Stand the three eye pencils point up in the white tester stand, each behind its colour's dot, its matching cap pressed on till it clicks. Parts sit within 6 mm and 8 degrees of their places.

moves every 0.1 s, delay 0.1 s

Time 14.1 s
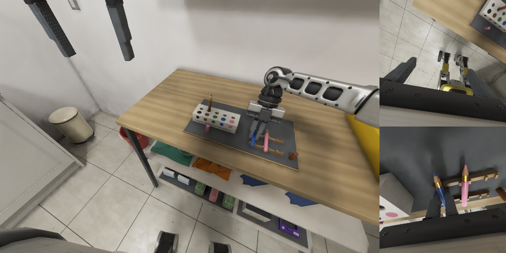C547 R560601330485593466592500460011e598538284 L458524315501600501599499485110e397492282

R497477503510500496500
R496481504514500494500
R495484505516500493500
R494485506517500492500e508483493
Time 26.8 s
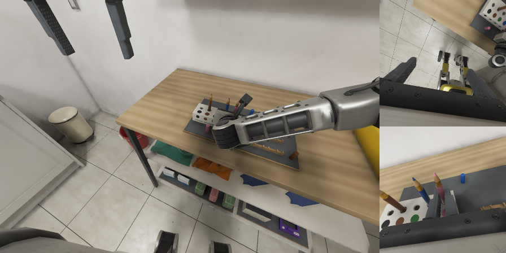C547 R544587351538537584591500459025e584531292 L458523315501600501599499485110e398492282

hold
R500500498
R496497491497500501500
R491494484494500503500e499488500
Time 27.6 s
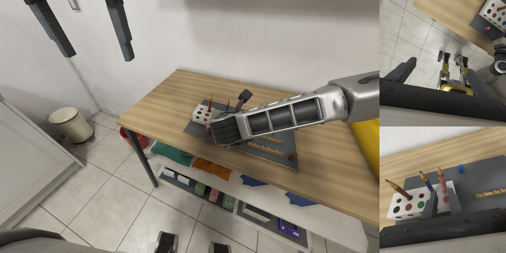C547 R538586342534557575591500459024e584525292 L458524315501600501599499485110e397492282

R483499491484500507500
R482501494484500507513
R481502497484500508500
R481503499484500508500
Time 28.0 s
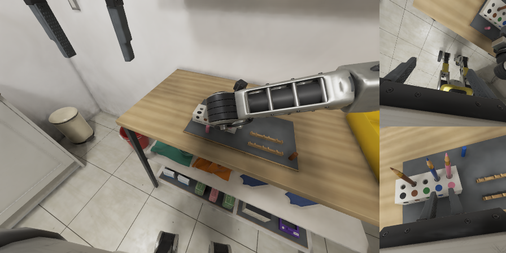C547 R530586339527577558591499459037e583524292 L458524315501600501599499485110e397492282

R482504501484500507500
R482505502484500507500
R482506503484500508500
R482507502484500508500
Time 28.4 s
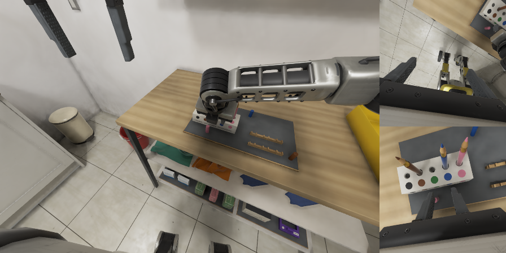C547 R522588340518591538591499459037e579526294 L458524315501600501599499485110e397492282

R485510501485500508500
R488512500486500507500
R493508500491499504500
hold
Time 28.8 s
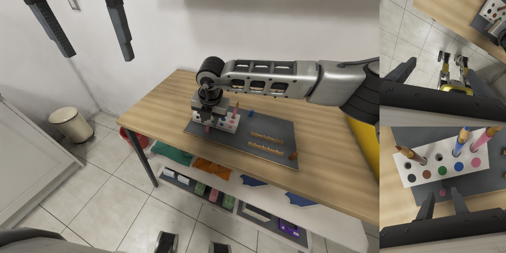C547 R517592340509598519591499459037e575530295 L458524315501600501599499485110e397492282

R500500500500500501500
hold
R500502500
R500509500
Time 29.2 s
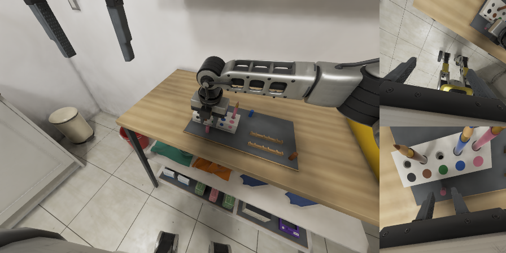C547 R517592340508598519591500459037e576530295 L458524315501600501599499485110e397492282

R500517500
R501519500
R500516500
R500508500
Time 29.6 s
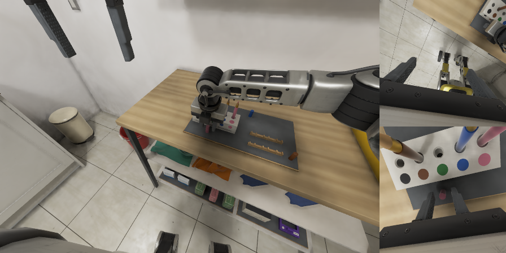C547 R517599340508598519591500459037e575534295 L458524315501600501599499485110e397492282

R500503500
hold
R500500500500500499464
hold
hold
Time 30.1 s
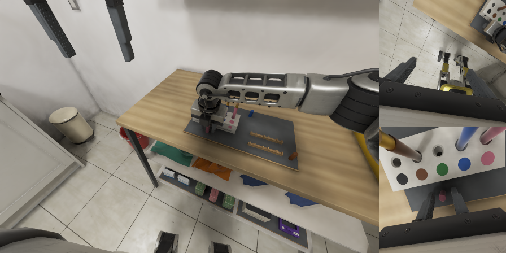C547 R517600340509598519591500460013e575534296 L458524315501600501599499485110e397492282

hold
R501497500
R501483500
R502466501
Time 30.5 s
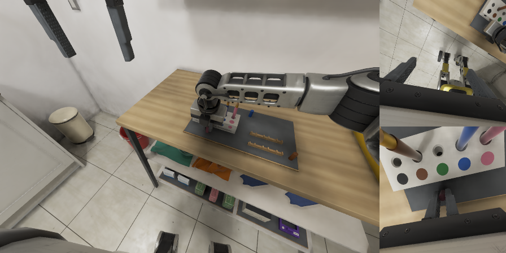C547 R517599340509598519591499459013e575533295 L458524315501600501599499485110e397492282

R505453502
R510449503
R519450507
R528456510
